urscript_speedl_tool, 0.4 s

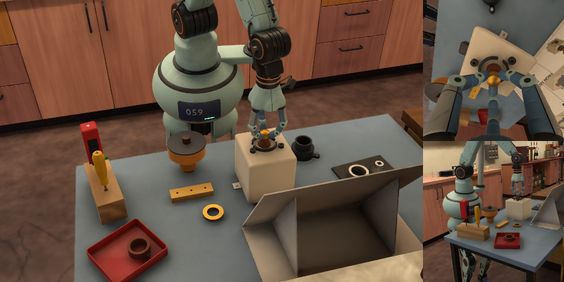R 121 704 949, 0 100 0, 17 0 -99, 19, tips 0 -17 146, 15 9 146, -16 8 146. Base. Camera 886, -2 61 79, 100 3 0

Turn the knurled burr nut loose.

speedl(in_tool([-0.001, 0.001, 0.000, -0.01, 0.00, -2.03]), a=5)
rq_move(248)
set_thumb([0.000, 0.000, 0.000])
set_index([0.000, 0.000, 0.000])
set_middle([0.002, 0.002, 0.000])
set_base([0.000, 0.000, 0.000])
